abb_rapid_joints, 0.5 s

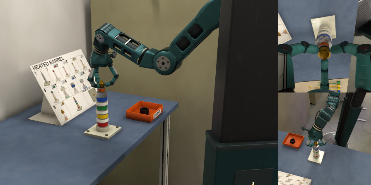R joints -59 34 81 -24 -83 -145, 392 424 209, 0 -1 -100, -94 -33 0, 30, tips 0 -24 136, 20 12 136, -20 12 136. Torso joints 840. Base. Camera -1011 436 652, 94 -11 -32, -12 -99 0
MoveAbsJ [-58.6,33.9,81.3,-24.3,-83.1,-144.9], vmax, fine, tool0;
g_MoveTo 30.5;
Set_thumb [0.0,-23.7,135.9];
Set_index [20.2,11.7,135.8];
Set_middle [-20.4,11.8,136.0];
Set_torso [839.7];
Set_base [0.0,0.0,0.0];

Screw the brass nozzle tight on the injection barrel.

MoveAbsJ [-55.0,31.4,85.8,-7.5,-77.6,-169.3], vmax, fine, tool0;
g_MoveTo 30.6;
Set_thumb [0.0,-23.2,136.0];
Set_index [20.3,11.5,136.4];
Set_middle [-20.2,11.5,135.9];
